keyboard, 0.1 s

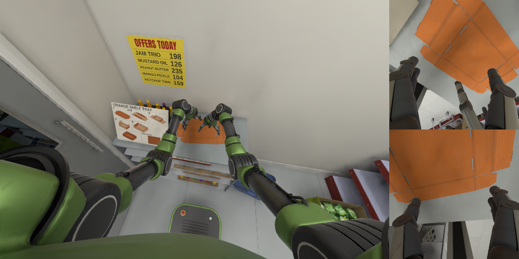R 106 786 539, 3 100 -1, 99 -3 -16, 126, tips 0 -75 146, 12 74 147, -12 74 147. L -16 762 593, 4 100 2, 85 -4 53, 126, tips 0 75 145, 12 -74 147, -12 -74 147. Base. Camera 900, 0 82 58, 100 0 0

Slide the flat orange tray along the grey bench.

R> d1 L> d1 B 16 -22 1.2
